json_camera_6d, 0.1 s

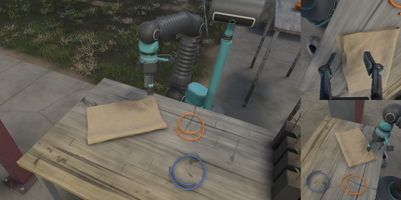R -7 -50 917, 0 84 55, 20 54 -82, 57. Camera 662, 3 -74 -67
{"arm": {"position": [-0.007, -0.050, 0.917], "rotation": [0.980, -0.107, 0.168, 0.199, 0.536, -0.820], "gripper": 0.057}}

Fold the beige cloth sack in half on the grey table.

{"arm": {"position": [0.008, -0.053, 0.904], "rotation": [0.982, -0.103, 0.161, 0.189, 0.632, -0.751], "gripper": 0.064}}
